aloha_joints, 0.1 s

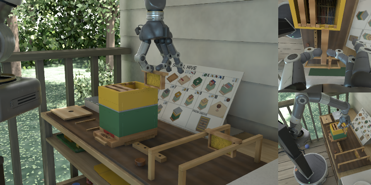R joints 64 22 26 104 -29 66 -17, 441 -357 290, 1 -1 -100, 81 -58 1, 12, tips 0 -19 159, 30 95 176, 0 16 160, -30 99 175. Torso joints 797. Base. Camera -542 -611 445, 93 30 -23, 30 -95 0
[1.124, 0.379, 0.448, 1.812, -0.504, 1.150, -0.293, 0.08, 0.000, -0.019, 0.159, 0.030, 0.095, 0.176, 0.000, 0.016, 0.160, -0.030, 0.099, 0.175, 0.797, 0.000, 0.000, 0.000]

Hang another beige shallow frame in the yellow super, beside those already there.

[1.077, 0.355, 0.503, 1.818, -0.513, 1.184, -0.205, 0.00, 0.000, -0.012, 0.154, 0.030, 0.095, 0.176, 0.000, 0.004, 0.154, -0.030, 0.099, 0.175, 0.797, 0.000, 0.000, 0.000]
